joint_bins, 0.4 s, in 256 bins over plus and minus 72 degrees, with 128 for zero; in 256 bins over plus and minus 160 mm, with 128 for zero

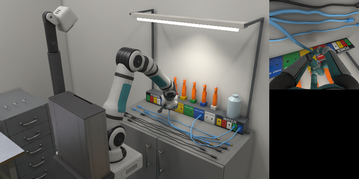R joints -4 19 115 55 24 -83, 649 127 68, 48 37 -80, 61 51 60, 39, tips 0 28 100, 8 1 143, 16 22 108, -16 22 108, -9 1 143. Torso joints 528. Base. Camera -586 -856 875, 63 67 -39, 72 -70 -3

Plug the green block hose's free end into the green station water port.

129 122 136 108 108 174 63 128 128 128 128 128 128 128 128 128 128 128 128 128 128 128 128 128 128 128
